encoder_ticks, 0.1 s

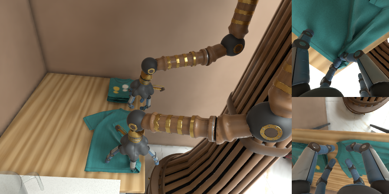R joints 8 -10 -24 88 -13 -73 -34, 467 -135 96, 14 -12 -98, 60 80 -1, 55, tips 0 -37 179, 37 0 179, 0 37 179, -37 0 179. L joints -64 -11 44 77 9 -69 115, 437 201 27, 0 0 -100, 13 -99 0, 0, tips 0 12 174, 116 0 177, 0 -8 172, -116 0 177. Torso joints 762. Camera 415 692 827, 1 -77 -63, -99 -10 12
2135,1937,1776,3049,1897,1214,1660,55,0,-37,179,37,0,179,0,37,179,-37,0,179,1324,1918,2546,2926,2145,1262,3356,0,0,12,174,116,0,177,0,-8,172,-116,0,177,762

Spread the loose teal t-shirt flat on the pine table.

2135,1937,1776,3049,1897,1213,1660,55,0,-37,179,37,0,179,0,37,179,-37,0,179,1323,1916,2543,2928,2140,1264,3362,0,0,13,175,122,0,174,0,-10,174,-122,0,174,762
